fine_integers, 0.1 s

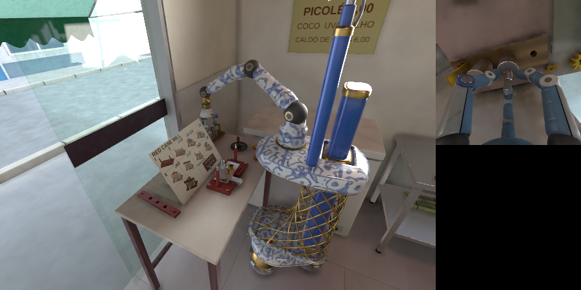R 618 -70 128, 0 0 -100, 71 70 0, 32, tips 0 -24 147, 21 12 146, -21 12 146. Base. Camera -50 1011 772, 41 -74 -53, -89 -46 -4
61770,-7027,12841,12107,28929,-44,3185,0,-2416,14670,2087,1169,14613,-2058,1175,14633,0,0,0

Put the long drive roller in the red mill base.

61761,-7026,12532,12108,28922,-40,3193,0,-2357,14631,2102,1206,14656,-2090,1144,14664,7,-3,1
